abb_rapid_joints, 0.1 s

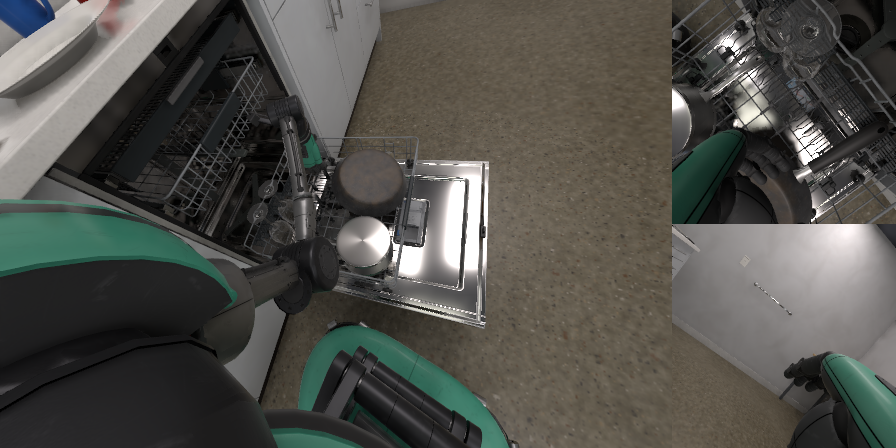R joints 54 45 -2 122 42 -64 15, 672 -260 842, 57 11 -81, 79 19 58, 96, tips 15 -12 123, 22 106 124, 3 106 126, -13 106 122, -28 104 102. L joints 50 0 37 91 -15 -95 156, 590 493 505, 70 28 -65, 66 9 75, 54, tips 15 -12 124, 21 -81 126, 4 -81 125, -13 -82 122, -28 -84 109. Torso joints 24. Base. Head 35 40. Camera 264 48 993, 25 44 -86, 50 -82 -27
T_ROB_R: MoveAbsJ [54.4,45.4,-1.9,122.0,42.1,-63.6,15.3], vmax, fine, tool0;
T_ROB_R: g_MoveTo 96.0;
T_ROB_R: Set_thumb [14.7,-12.1,122.8];
T_ROB_R: Set_index [21.5,105.7,124.1];
T_ROB_R: Set_middle [3.5,106.2,125.7];
T_ROB_R: Set_ring [-12.9,106.3,121.7];
T_ROB_R: Set_little [-27.9,104.1,102.4];
T_ROB_L: MoveAbsJ [50.0,-0.3,36.7,91.4,-15.2,-94.8,156.0], vmax, fine, tool0;
T_ROB_L: g_MoveTo 54.1;
T_ROB_L: Set_thumb [15.0,-12.2,124.3];
T_ROB_L: Set_index [21.0,-81.2,125.6];
T_ROB_L: Set_middle [4.0,-81.4,125.3];
T_ROB_L: Set_ring [-12.6,-81.7,121.6];
T_ROB_L: Set_little [-27.5,-83.5,109.2];
Set_torso [23.7];
Set_base [0.0,0.0,0.0];
Set_head [34.9,40.1];

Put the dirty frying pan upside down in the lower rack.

T_ROB_R: MoveAbsJ [54.4,45.5,-1.8,122.0,42.2,-63.6,15.3], vmax, fine, tool0;
T_ROB_R: Set_thumb [14.7,-12.2,122.7];
T_ROB_R: Set_index [21.5,106.0,124.7];
T_ROB_R: Set_middle [3.5,106.4,125.7];
T_ROB_R: Set_little [-27.8,104.2,102.4];
T_ROB_L: MoveAbsJ [49.5,-1.3,33.7,96.1,-15.2,-97.6,158.2], vmax, fine, tool0;
T_ROB_L: g_MoveTo 54.2;
T_ROB_L: Set_thumb [15.2,-11.9,124.4];
T_ROB_L: Set_index [21.1,-80.9,125.5];
T_ROB_L: Set_middle [4.0,-81.0,125.1];
T_ROB_L: Set_ring [-12.2,-82.3,121.6];
T_ROB_L: Set_little [-27.5,-83.6,109.2];
Set_head [34.8,40.1];
